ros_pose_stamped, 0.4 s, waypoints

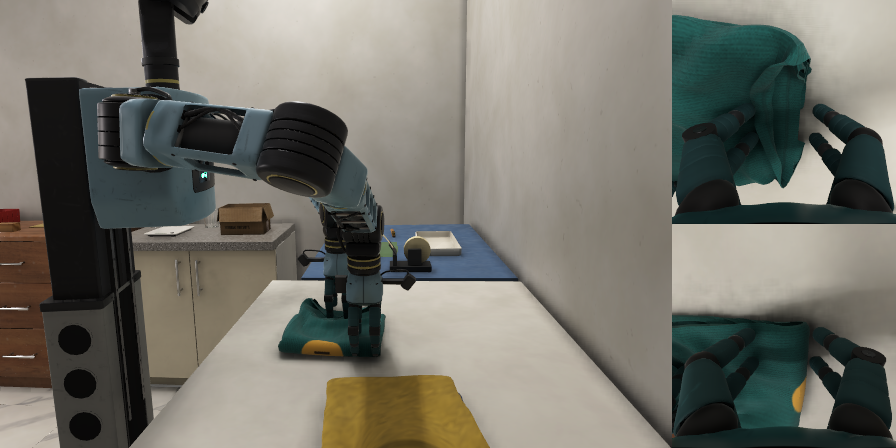R 413 -100 810, 2 9 -100, -18 -98 -9, 59, tips 18 -38 131, 19 38 131, -19 38 131, -19 -38 131. L 379 97 803, 1 5 -100, 18 98 5, 59, tips 18 38 131, 19 -38 131, -19 -38 131, -19 38 131. Base. Camera 310 -958 1173, 6 98 -17, 100 -7 -3
right_pose: {position: {x: 0.4128, y: -0.0995, z: 0.8104}, orientation: {x: -0.995, y: 0.090, z: -0.005, w: 0.045}}
right_gripper: {position: 0.0592}
right_thumb: {thumb_x: 0.0183, thumb_y: -0.0375, thumb_z: 0.1308}
right_index: {index_x: 0.0186, index_y: 0.0379, index_z: 0.1309}
right_middle: {middle_x: -0.0186, middle_y: 0.0377, middle_z: 0.1309}
right_ring: {ring_x: -0.0186, ring_y: -0.0377, ring_z: 0.1309}
left_pose: {position: {x: 0.3791, y: 0.0967, z: 0.8034}, orientation: {x: 0.088, y: 0.996, z: 0.024, w: 0.001}}
left_gripper: {position: 0.0594}
left_thumb: {thumb_x: 0.0184, thumb_y: 0.0377, thumb_z: 0.1312}
left_index: {index_x: 0.0186, index_y: -0.0379, index_z: 0.1310}
left_middle: {middle_x: -0.0186, middle_y: -0.0379, middle_z: 0.1309}
left_ring: {ring_x: -0.0186, ring_y: 0.0376, ring_z: 0.1310}
base: {forward: 0.0000, left: 0.0000, turn_left: 0.000}

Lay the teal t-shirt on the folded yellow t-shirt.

right_pose: {position: {x: 0.4128, y: -0.0994, z: 0.8045}, orientation: {x: -0.995, y: 0.090, z: -0.006, w: 0.046}}
right_gripper: {position: 0.0597}
right_thumb: {thumb_x: 0.0183, thumb_y: -0.0377, thumb_z: 0.1308}
right_index: {index_x: 0.0186, index_y: 0.0383, index_z: 0.1309}
right_middle: {middle_x: -0.0186, middle_y: 0.0382, middle_z: 0.1309}
right_ring: {ring_x: -0.0186, ring_y: -0.0383, ring_z: 0.1309}
left_pose: {position: {x: 0.3792, y: 0.0968, z: 0.8028}, orientation: {x: 0.088, y: 0.996, z: 0.026, w: 0.001}}
left_gripper: {position: 0.0582}
left_thumb: {thumb_x: 0.0183, thumb_y: 0.0377, thumb_z: 0.1311}
left_index: {index_x: 0.0186, index_y: -0.0370, index_z: 0.1311}
left_middle: {middle_x: -0.0186, middle_y: -0.0380, middle_z: 0.1314}
left_ring: {ring_x: -0.0186, ring_y: 0.0380, ring_z: 0.1310}
base: {forward: 0.0000, left: 0.0001, turn_left: 0.000}
